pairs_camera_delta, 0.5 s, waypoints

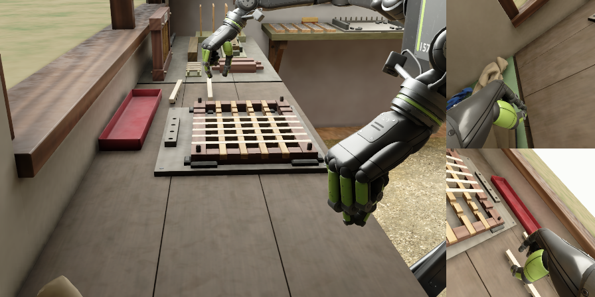R -17 -224 1420, 0 93 36, -89 16 -42, 19, tips 15 23 124, 15 71 125, 7 44 74, -10 40 66, -21 39 59. L 160 85 593, 2 93 37, 98 -9 19, 0, tips 14 -38 123, 19 -49 125, 6 -44 68, -10 -41 60, -21 -40 55. Base. Camera 378, -1 -93 -36

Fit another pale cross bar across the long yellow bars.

R: position x=-22 y=-20 z=+81 rotation rx=+0.1 ry=+19.0 rz=+7.0 grip=+1 thumb thumb_x=+0 thumb_y=+1 thumb_z=+0 index index_x=+0 index_y=+0 index_z=+0 middle middle_x=+0 middle_y=+0 middle_z=+0 ring ring_x=+0 ring_y=+0 ring_z=+0 little little_x=+0 little_y=+0 little_z=+0 | L: position x=+0 y=+0 z=+0 rotation rx=+0.1 ry=+0.0 rz=+0.0 thumb thumb_x=+1 thumb_y=-3 thumb_z=-1 index index_x=+0 index_y=-3 index_z=+0 middle middle_x=+0 middle_y=+0 middle_z=+0 ring ring_x=+0 ring_y=+0 ring_z=+0 little little_x=+0 little_y=+0 little_z=+0 | base forward=+0 left=+0 turn_left=+0.0
